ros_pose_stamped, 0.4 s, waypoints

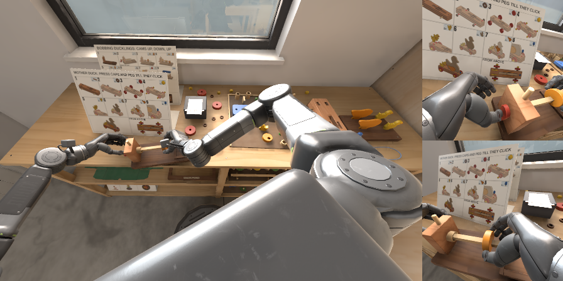R 438 -8 76, 32 60 -74, 92 -38 10, 42, tips 16 19 125, 21 77 125, 4 74 125, -12 70 121, -27 72 109. L 523 153 63, -22 -71 -67, -95 30 0, 40, tips 15 -19 124, 21 -75 125, 4 -75 125, -12 -75 122, -27 -77 110. Base. Head -27 55. Camera 65 -32 603, 49 -26 -83, -46 -89 1
right_pose: {position: {x: 0.4382, y: -0.0084, z: 0.0760}, orientation: {x: -0.764, y: -0.533, z: -0.325, w: 0.164}}
right_gripper: {position: 0.0420}
right_thumb: {thumb_x: 0.0156, thumb_y: 0.0186, thumb_z: 0.1246}
right_index: {index_x: 0.0208, index_y: 0.0771, index_z: 0.1254}
right_middle: {middle_x: 0.0038, middle_y: 0.0742, middle_z: 0.1252}
right_ring: {ring_x: -0.0122, ring_y: 0.0696, ring_z: 0.1213}
right_little: {little_x: -0.0273, little_y: 0.0724, little_z: 0.1094}
left_pose: {position: {x: 0.5229, y: 0.1532, z: 0.0634}, orientation: {x: 0.539, y: -0.738, z: 0.239, w: 0.327}}
left_gripper: {position: 0.0402}
left_thumb: {thumb_x: 0.0152, thumb_y: -0.0194, thumb_z: 0.1239}
left_index: {index_x: 0.0211, index_y: -0.0747, index_z: 0.1252}
left_middle: {middle_x: 0.0041, middle_y: -0.0746, middle_z: 0.1251}
left_ring: {ring_x: -0.0124, ring_y: -0.0751, ring_z: 0.1217}
left_little: {little_x: -0.0275, little_y: -0.0770, little_z: 0.1095}
base: {forward: 0.0000, left: 0.0000, turn_left: 0.000}
head: {pan: -0.475, tilt: 0.968}

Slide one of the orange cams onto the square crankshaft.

right_pose: {position: {x: 0.4573, y: 0.0502, z: 0.0755}, orientation: {x: -0.755, y: -0.532, z: -0.342, w: 0.174}}
right_gripper: {position: 0.0262}
right_thumb: {thumb_x: 0.0157, thumb_y: 0.0238, thumb_z: 0.1234}
right_index: {index_x: 0.0211, index_y: 0.0719, index_z: 0.1248}
right_middle: {middle_x: 0.0038, middle_y: 0.0736, middle_z: 0.1251}
right_ring: {ring_x: -0.0122, ring_y: 0.0705, ring_z: 0.1214}
right_little: {little_x: -0.0273, little_y: 0.0722, little_z: 0.1094}
left_pose: {position: {x: 0.5232, y: 0.1532, z: 0.0630}, orientation: {x: 0.537, y: -0.740, z: 0.238, w: 0.327}}
left_gripper: {position: 0.0405}
left_thumb: {thumb_x: 0.0161, thumb_y: -0.0193, thumb_z: 0.1244}
left_index: {index_x: 0.0219, index_y: -0.0742, index_z: 0.1254}
left_ring: {ring_x: -0.0124, ring_y: -0.0756, ring_z: 0.1216}
left_little: {little_x: -0.0275, little_y: -0.0769, little_z: 0.1095}
base: {forward: 0.0000, left: 0.0003, turn_left: 0.000}
head: {pan: -0.476, tilt: 0.967}
